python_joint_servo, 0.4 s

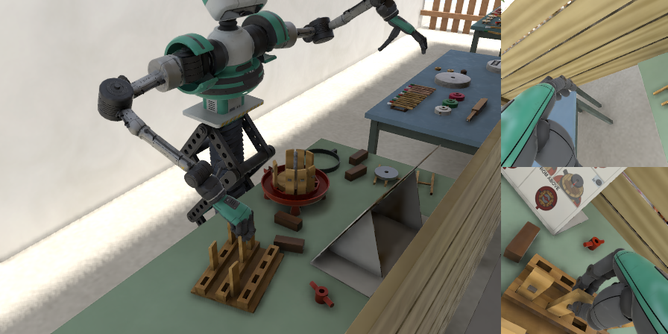R joints 98 94 -123 102 93 -24 -13, 425 -451 886, 4 2 -100, 96 26 4, 5, tips 15 36 124, 25 55 126, 6 57 125, -10 40 61, -21 40 56. L joints 56 76 -23 101 64 -92 33, 485 457 1193, -1 0 -100, -94 -34 1, 96, tips 15 32 111, 21 -125 111, 4 -125 113, -12 -126 108, -30 -122 88. Torso joints 325. Base. Camera 1064 -1177 1695, -54 66 -52, 78 62 -3
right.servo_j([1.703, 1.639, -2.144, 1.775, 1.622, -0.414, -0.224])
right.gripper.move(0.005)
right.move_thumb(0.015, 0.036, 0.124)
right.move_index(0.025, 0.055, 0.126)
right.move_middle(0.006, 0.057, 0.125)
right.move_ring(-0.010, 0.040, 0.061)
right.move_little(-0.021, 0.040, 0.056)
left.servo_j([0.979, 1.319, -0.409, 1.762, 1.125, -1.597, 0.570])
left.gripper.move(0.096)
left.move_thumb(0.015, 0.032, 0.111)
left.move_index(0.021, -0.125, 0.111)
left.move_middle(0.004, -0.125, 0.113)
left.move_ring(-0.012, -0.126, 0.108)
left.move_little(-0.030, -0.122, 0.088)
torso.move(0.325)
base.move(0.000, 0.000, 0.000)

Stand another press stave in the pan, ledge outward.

right.servo_j([1.755, 1.737, -1.992, 1.877, 1.593, -0.625, -0.197])
right.gripper.move(0.000)
right.move_thumb(0.018, 0.061, 0.114)
right.move_index(0.021, 0.041, 0.120)
right.move_middle(0.005, 0.044, 0.119)
right.move_ring(-0.010, 0.041, 0.058)
right.move_little(-0.021, 0.041, 0.053)
left.move_index(0.021, -0.125, 0.112)
left.move_middle(0.004, -0.125, 0.112)
left.move_ring(-0.012, -0.127, 0.109)
